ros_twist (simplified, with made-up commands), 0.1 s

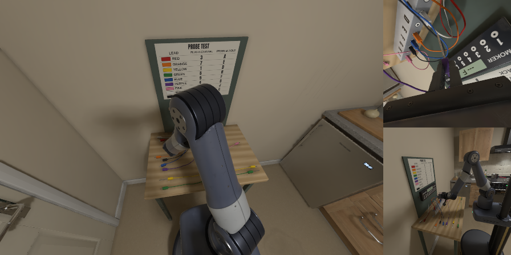R 552 80 1058, 81 -45 -38, 58 74 35, 12. Base. Head -8 45. Camera 21 143 1609, 70 -10 -71, -14 -99 0

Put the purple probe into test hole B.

twist: {linear: {x: 0.075, y: 0.075, z: -0.082}, angular: {x: -0.90, y: 0.11, z: 1.01}}
gripper: {position: 0.000}
cmd_vel: {linear: {x: 0.000, y: 0.000}, angular: {z: 0.00}}
head: {pan: 0.00, tilt: 0.00}
